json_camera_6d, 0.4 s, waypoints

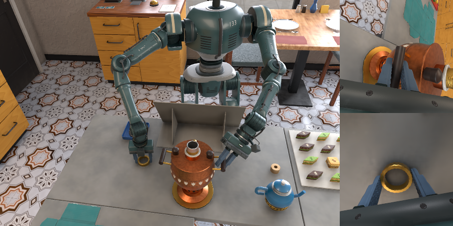R -128 229 1307, 5 76 65, 100 -5 -1, 59. L 195 199 1028, -59 80 11, -79 -55 -27, 18. Base. Camera 1024, -5 -76 -64
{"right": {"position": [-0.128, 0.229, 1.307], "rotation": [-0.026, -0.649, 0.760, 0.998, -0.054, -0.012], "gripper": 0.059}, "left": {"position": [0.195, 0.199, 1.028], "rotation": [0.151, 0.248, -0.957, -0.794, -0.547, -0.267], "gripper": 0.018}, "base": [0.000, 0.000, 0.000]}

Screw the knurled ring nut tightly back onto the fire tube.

{"right": {"position": [-0.123, 0.197, 1.277], "rotation": [-0.025, -0.649, 0.760, 0.999, -0.053, -0.012], "gripper": 0.049}, "left": {"position": [0.195, 0.201, 1.031], "rotation": [0.146, 0.245, -0.958, -0.794, -0.549, -0.261], "gripper": 0.000}, "base": [0.000, 0.000, 0.000]}
